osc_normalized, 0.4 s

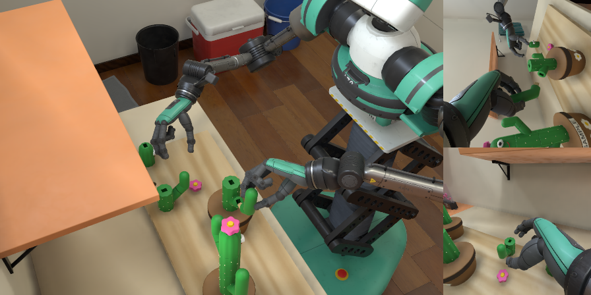R 591 -67 162, 13 63 -76, 97 8 24, 60, tips 15 9 125, 24 85 126, 7 84 126, -9 40 66, -21 39 60. L 519 212 246, 78 4 -62, -16 98 -14, 19, tips 16 -31 124, 20 -65 125, 2 -65 127, -10 -40 66, -21 -39 59. Base. Camera 883 805 1152, -30 -61 -73, -90 43 0

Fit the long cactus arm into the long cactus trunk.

[0.000, 0.000, 0.000, 0.000, 0.000, 0.000, -0.26, 0.000, 0.000, 0.000, 0.000, 0.000, 0.000, 0.000, 0.000, 0.000, 0.000, 0.000, 0.000, 0.000, 0.000, 0.000, 0.008, -0.113, -0.022, 0.178, -0.090, -0.174, 0.91, 0.000, 0.000, 0.000, 0.000, 0.000, 0.000, 0.000, 0.000, 0.000, 0.000, 0.000, 0.000, 0.000, 0.000, 0.000, 0.000, 0.000, 0.000]
